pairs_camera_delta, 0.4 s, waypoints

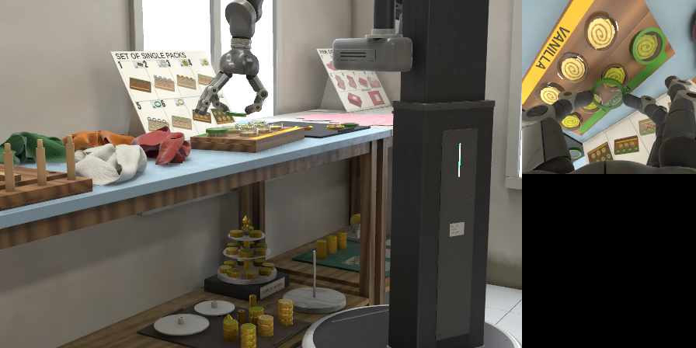R -72 -179 2108, -8 99 14, -96 -4 -26, 49, tips 0 -38 161, 30 101 173, 0 34 161, -30 101 173. Base. Camera 277, -1 -99 -17

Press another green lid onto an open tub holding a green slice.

position x=-14 y=+16 z=-19 rotation rx=-0.2 ry=-0.1 rz=+0.2 grip=-14 thumb thumb_x=+0 thumb_y=+4 thumb_z=-1 index index_x=+0 index_y=+0 index_z=+0 middle middle_x=+0 middle_y=-6 middle_z=-2 ring ring_x=+0 ring_y=+0 ring_z=+0 | base forward=+0 left=+0 turn_left=+0.0
